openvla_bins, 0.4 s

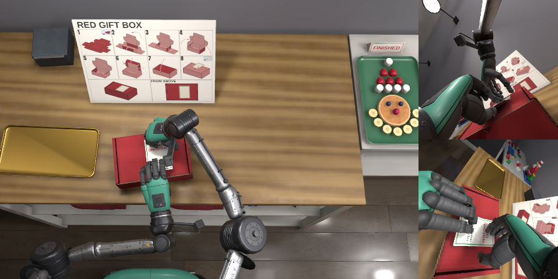R -134 19 1267, 18 34 92, -95 -18 26, 50, tips 15 14 124, 21 78 125, 4 79 125, -13 80 121, -27 82 109. L -146 83 1231, -15 -62 77, 9 77 63, 23, tips 15 -26 125, 21 -64 125, 4 -64 126, -12 -64 122, -28 -64 109. Base. Camera 2164, 0 -31 -95

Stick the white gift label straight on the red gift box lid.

128 128 128 129 128 129 147 128 128 128 128 129 128 128 129 128 128 128 128 128 128 128 128 129 127 128 128 128 71 128 127 128 128 128 128 128 128 128 128 128 128 128 127 128 128 128 128
